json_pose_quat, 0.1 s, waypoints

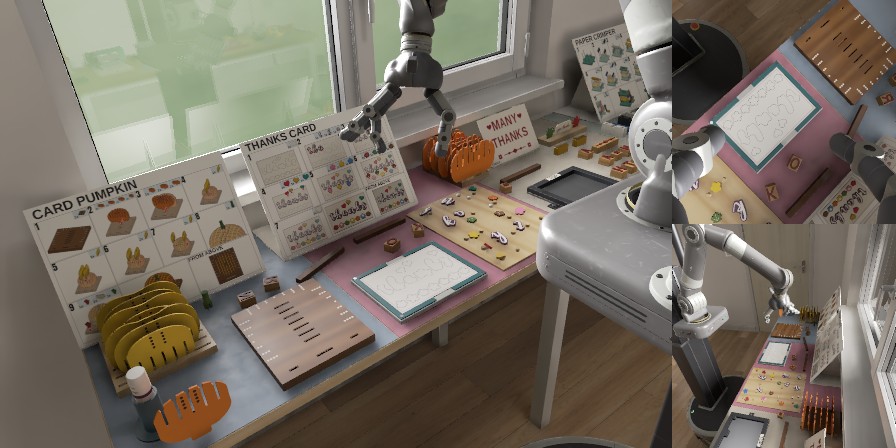R 519 121 301, -28 34 -90, 68 73 7, 95, tips 0 -66 176, 30 123 158, 0 52 178, -30 124 158. Base. Camera -277 681 701, 78 -37 -51, -48 -87 -10
{"arm": {"position": [0.519, 0.121, 0.301], "rotation": [0.195, -0.350, -0.909, -0.113], "gripper": 0.095, "thumb": [0.000, -0.066, 0.176], "index": [0.030, 0.123, 0.158], "middle": [0.000, 0.052, 0.178], "ring": [-0.030, 0.124, 0.158]}, "base": [0.000, 0.000, 0.000]}

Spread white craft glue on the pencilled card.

{"arm": {"position": [0.512, 0.156, 0.302], "rotation": [0.185, -0.397, -0.890, -0.127], "gripper": 0.083, "thumb": [0.000, -0.060, 0.176], "index": [0.030, 0.125, 0.157], "middle": [0.000, 0.044, 0.174], "ring": [-0.030, 0.125, 0.157]}}
